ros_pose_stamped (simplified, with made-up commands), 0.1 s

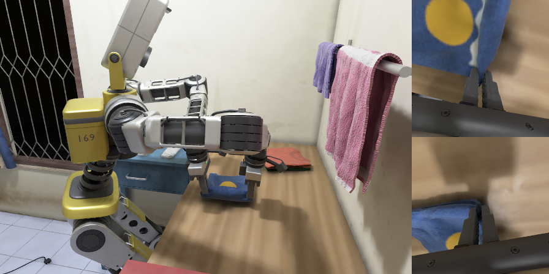R 419 -196 50, -1 12 -99, -49 -87 -10, 7. L 285 -123 51, 20 0 -98, -49 -86 -11, 8. Base. Camera 14 -921 563, 30 88 -36, 95 -32 1
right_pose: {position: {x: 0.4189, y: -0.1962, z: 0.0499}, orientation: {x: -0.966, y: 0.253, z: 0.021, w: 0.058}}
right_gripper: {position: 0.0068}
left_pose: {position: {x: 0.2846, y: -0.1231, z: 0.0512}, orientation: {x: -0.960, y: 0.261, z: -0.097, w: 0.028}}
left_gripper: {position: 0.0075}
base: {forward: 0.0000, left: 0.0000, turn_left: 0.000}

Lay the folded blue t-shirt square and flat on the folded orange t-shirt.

right_pose: {position: {x: 0.4201, y: -0.1938, z: 0.0676}, orientation: {x: -0.966, y: 0.252, z: 0.021, w: 0.058}}
right_gripper: {position: 0.0044}
left_pose: {position: {x: 0.2852, y: -0.1206, z: 0.0676}, orientation: {x: -0.960, y: 0.260, z: -0.097, w: 0.028}}
left_gripper: {position: 0.0049}
